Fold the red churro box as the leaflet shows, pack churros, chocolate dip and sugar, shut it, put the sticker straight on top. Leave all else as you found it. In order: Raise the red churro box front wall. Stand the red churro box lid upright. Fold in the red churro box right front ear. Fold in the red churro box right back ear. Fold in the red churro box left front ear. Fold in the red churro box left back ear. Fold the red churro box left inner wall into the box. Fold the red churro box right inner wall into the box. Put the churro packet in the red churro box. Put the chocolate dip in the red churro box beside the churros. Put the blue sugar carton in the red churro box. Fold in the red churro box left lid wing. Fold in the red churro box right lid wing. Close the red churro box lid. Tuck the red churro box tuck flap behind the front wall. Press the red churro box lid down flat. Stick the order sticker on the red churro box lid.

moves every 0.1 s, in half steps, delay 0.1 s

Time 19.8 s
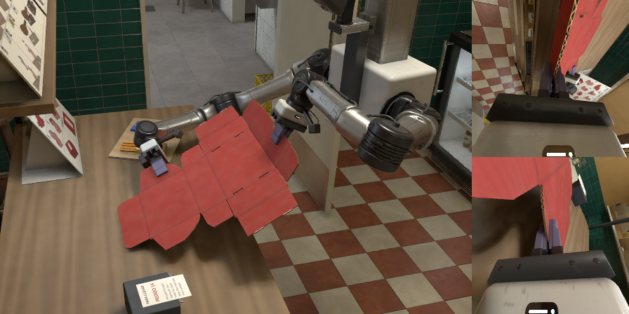C531 R448737615539528412473412460002e495724705 L531695593455588487415453474002e586657525

R483460491477500547500e496494508 L488516499
R487460491475500552500 L486518499500500502500
R492458492473498552500 L486518497500500504500
R500460494473498552500 L484518497e494506504
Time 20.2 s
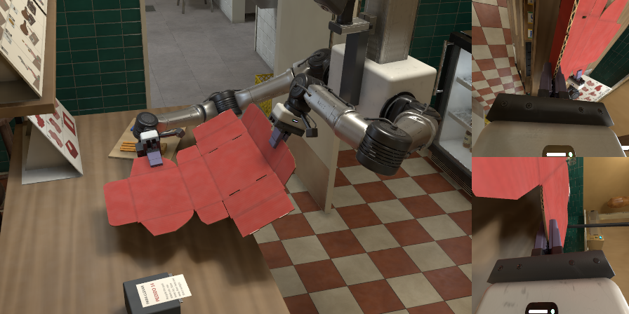C531 R444729614529526408503403474002e494723707 L530698592455588487415453475002e586659525

R508460496473496554500 L484520497498498504500
R514460497475496554500 L484518497498498506500
R518462501475494552500 L484518497
R522464503475494554500 L484518497
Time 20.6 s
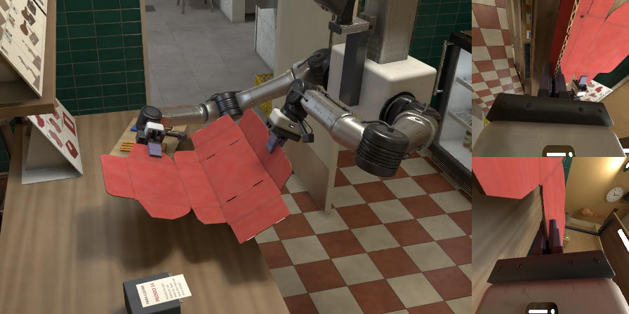C531 R444720614521517404544411494002e496727710 L527702591454587486416452475003e585661525

R526466505475492556500e511518515 L486516497500500504500
R534462506475492556500 L486512497500500506500
R541462510477494557500 L486510497498500508500
R547468511479494557500 L486510497
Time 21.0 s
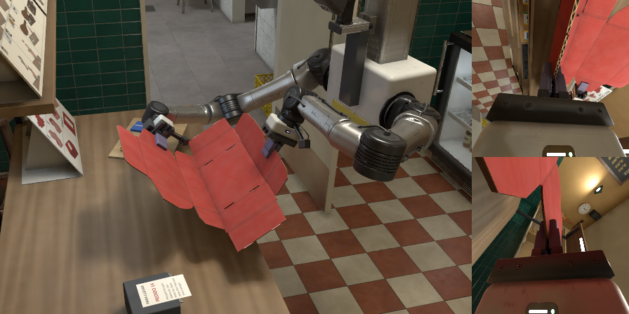C531 R449712615520508402575435510002e499731714 L524705591452586485417450475003e584664525

R551476513479494555500 L486510497500500506500
R553482515479492555500 L486508497500500506500
R555488517479492555500 L486508497498500506500
R559496517481494555500e525530525 L488508499498500506500
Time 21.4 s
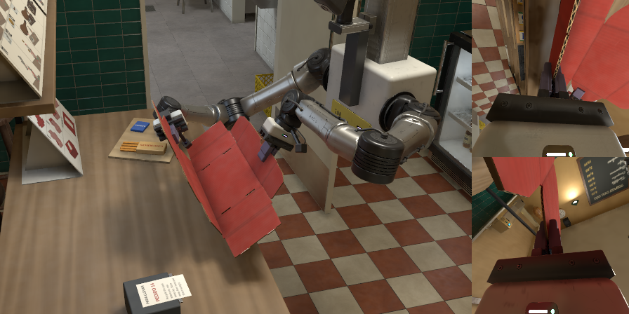C531 R458708618521503402593468519002e502736717 L522707590450585485419447475002e583665525

R561504517483494555500e528532526 L488508497500500506500
R561512519483494555500e529534522 L488510497500500506500
R561520519483492555500 L488510497500500506500
R561526519483492557500 L488508497500500506500
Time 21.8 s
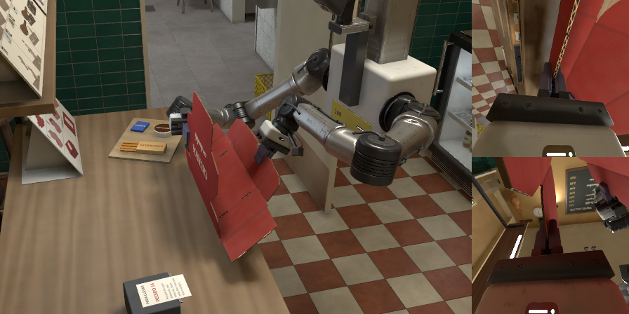C531 R473709623525500403596515525002e510745724 L519710589447583483420444476002e582667525

R555530515485494551500 L490506497500500506500
R545528511490494541500 L490504499500498506500
R526522505495492522500 L488508499502496506500
R500514494504490498500 L484516497504494500500
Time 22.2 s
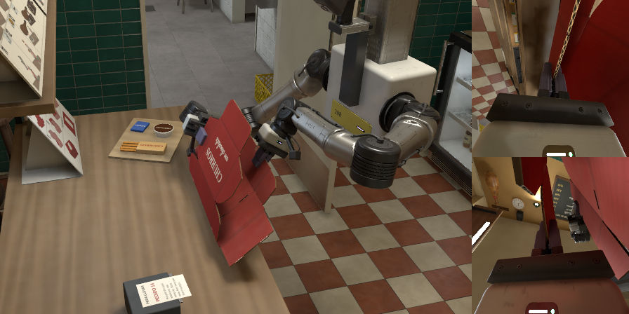C531 R481714626527500404585547524002e515750727 L518712589446583484420444479003e582668525

R473508484509488475500 L482530495505492490500
R453506477514486463500 L478546493509494479500
R440508475516484457500 L478556493511496475500
R439508477515486455500 L480558495510496473500
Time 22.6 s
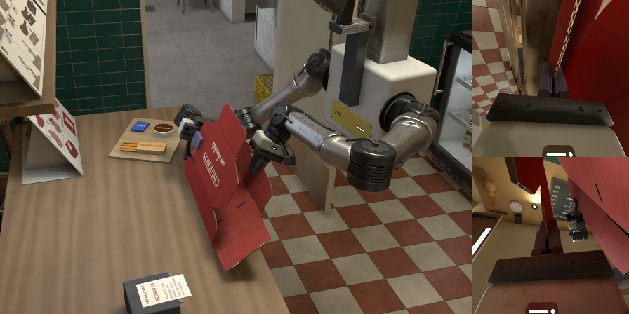C531 R476717624532502405587537531002e512748723 L515718588454588486415452476003e580671525

R443508479513486455500 L482558497509498473500e477524513
R449508481513486455500 L484558495509500473500e477520515
R451508481511486455500 L484558495508500471500e477526515
R453510481509488455500 L482560495508498471500e475530517
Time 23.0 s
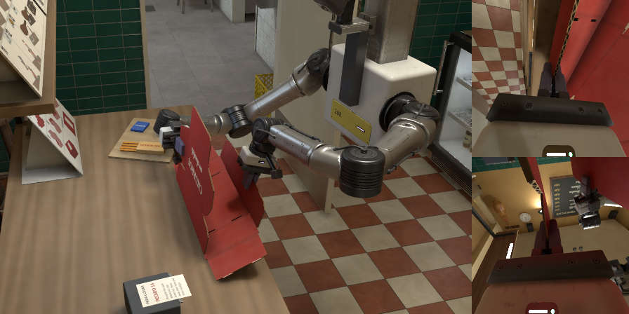C531 R464719620542502409591507542002e505741713 L512730587472596492408471473002e576677528

R455510483509488453500e475460445 L482560495508498471500e471534520
R459510484509488453500 L482558495508498471500
R467510486508490461500 L484550497507498478500
R481508489505498478500 L490530499503498488500
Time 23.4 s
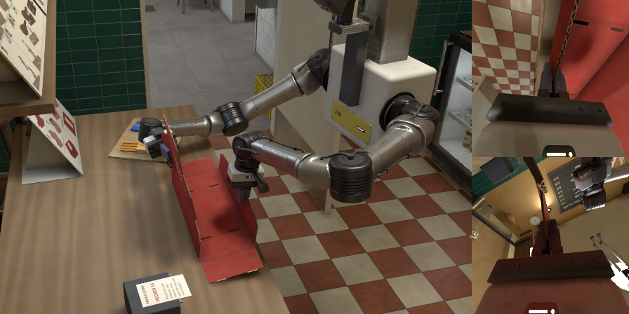C531 R454722617548496413585478548002e500733702 L508742586493600498404493472002e570683531

R490504493504510496500 L498510500
R486504493506524506500 L498504500
R479504491506528508540 L498506500502500498500
R482506493504526508540
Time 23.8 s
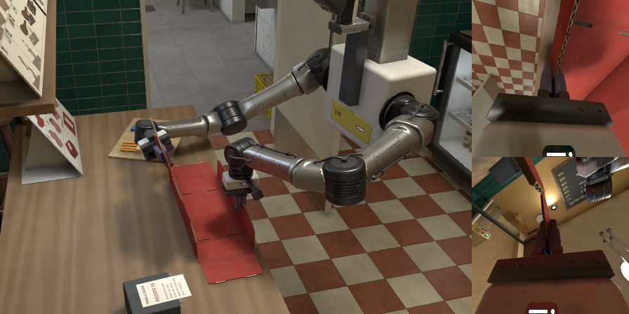C531 R450722616542496409587473541002e499732701 L507746585499600500404499471002e569686533

R488508495502518504540 L498506500
R496506496502508502540
R498502498500504500539
hold
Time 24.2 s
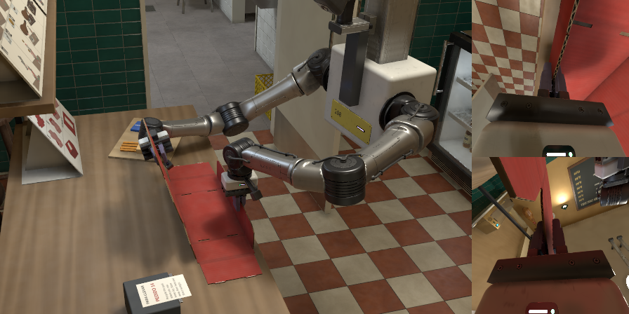C531 R447724615530500405593476529015e500734704 L507746585500600500404500471002e568686533

R498498500500500498500
hold
hold
hold
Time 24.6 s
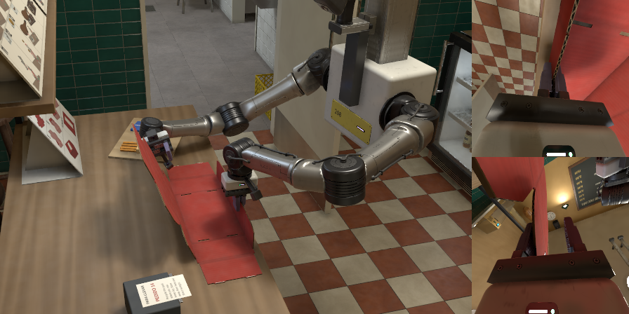C531 R447723614530500405593476529045e500734704 L506746585500600500404500471002e568686533

hold
R493500522
R487500547500500500460
R486504571502502498460
R496508578508504494460e506506570
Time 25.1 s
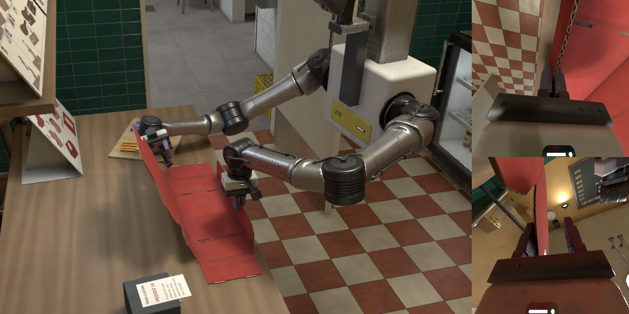C531 R446723619530500404593476529045e500734707 L506746585500600500404500471002e568686533

R520516571521510479500e515510595
R545524556534518464461
R563532543542522458500
R568534540544522457500
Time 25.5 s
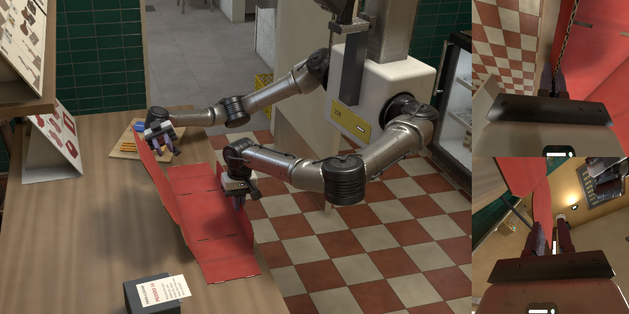C531 R449726633523510403590459517020e504736726 L506746585500600500404500471002e568686533

R570532540544522457500
R570532540542522456500
R570534538542522456500
R572534536544520457500
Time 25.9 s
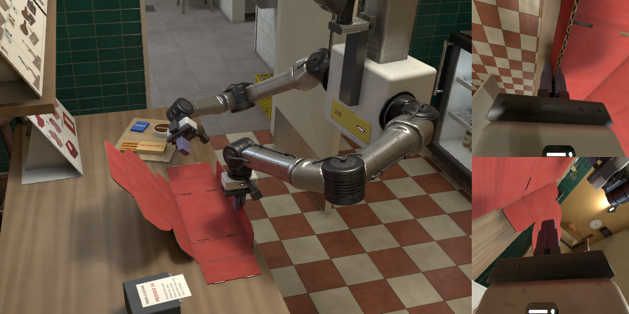C531 R464733641514535407572433485000e508731747 L506746585499600500404499471002e568686533

R574534534544520457500
R576536530544522455500
R578536526544522455500
R575532518540520460500e495476512
